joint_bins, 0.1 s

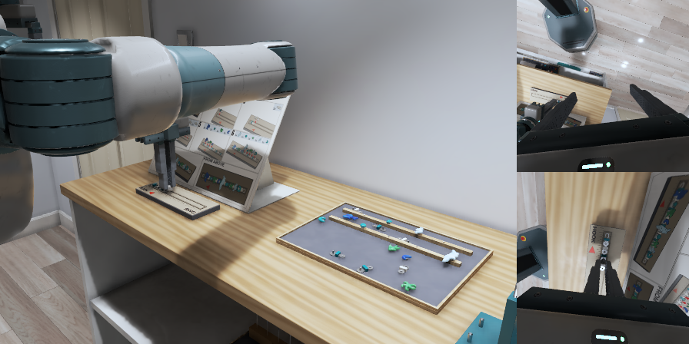R joints 88 16 -97 90 -92 82 9, 618 -15 42, 0 0 -100, 91 -42 0, 12. L joints 115 54 -90 115 -68 101 -116, 503 287 302, 0 0 -100, 0 100 0, 128. Torso joints 706. Base. Camera -302 -592 456, 88 32 -34, 34 -94 -1

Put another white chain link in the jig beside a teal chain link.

127 128 128 128 127 128 128 0 128 128 128 128 128 128 128 255 128 128 128 128
